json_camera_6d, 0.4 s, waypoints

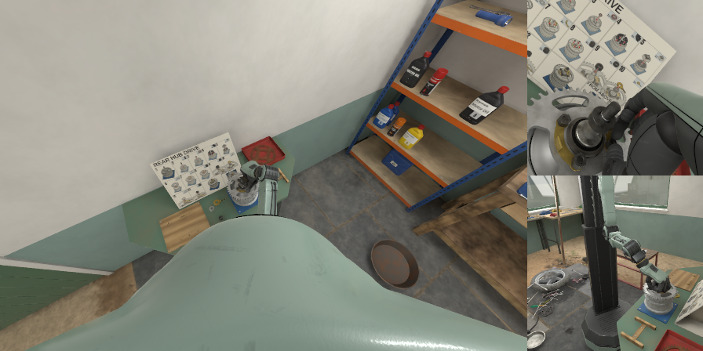R -77 23 990, -5 47 88, -57 -73 36, 0, tips 22 43 129, 27 69 131, 8 53 76, -13 51 68. Base. Head -3 58. Camera 992, 0 -53 -85
{"arm": {"position": [-0.077, 0.023, 0.990], "rotation": [-0.817, 0.487, -0.308, -0.574, -0.733, 0.364], "gripper": 0.000, "thumb": [0.022, 0.043, 0.129], "index": [0.027, 0.069, 0.131], "middle": [0.008, 0.053, 0.076], "ring": [-0.013, 0.051, 0.068]}, "base": [0.000, 0.000, 0.000], "head": [-0.055, 1.013]}

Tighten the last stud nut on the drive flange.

{"arm": {"position": [-0.076, 0.025, 0.990], "rotation": [-0.972, 0.200, -0.123, -0.234, -0.865, 0.443], "gripper": 0.000, "thumb": [0.025, 0.059, 0.120], "index": [0.027, 0.053, 0.122], "middle": [0.008, 0.054, 0.076], "ring": [-0.013, 0.051, 0.068]}, "base": [0.000, 0.000, 0.000], "head": [-0.054, 1.013]}
